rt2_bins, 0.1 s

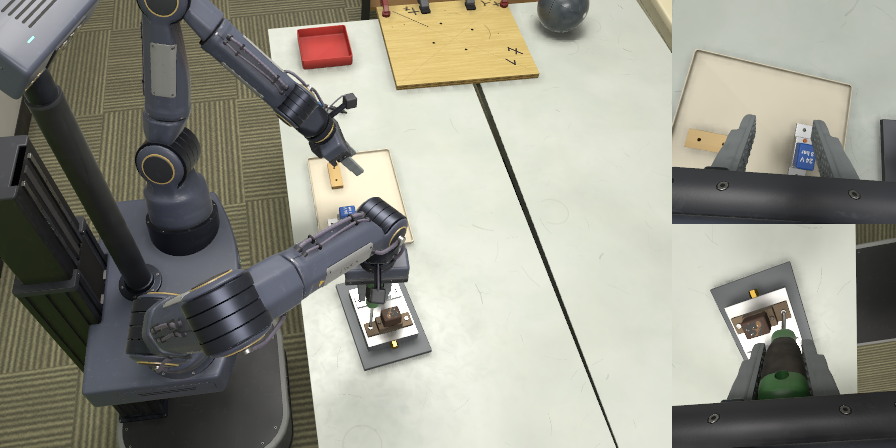R 441 -151 199, 0 0 -100, -100 7 0, 31. L 457 206 170, 54 1 -84, 13 -99 8, 51. Base. Camera 301 -703 1220, 7 57 -82, 99 -13 0

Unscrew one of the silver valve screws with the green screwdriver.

0 128 129 128 128 128 89 253 128 128 128 128 128 128 138 128 128 128
